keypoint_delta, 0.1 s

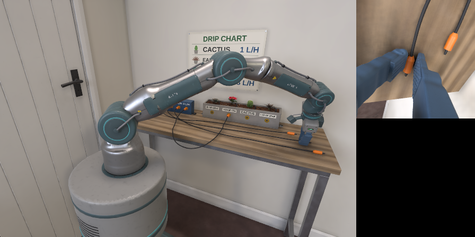R 565 419 766, 19 93 32, 41 -37 84, 15. Base. Camera 432, 0 37 93, 100 1 0

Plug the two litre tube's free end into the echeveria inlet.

R499503501508494510496505485 B500500500
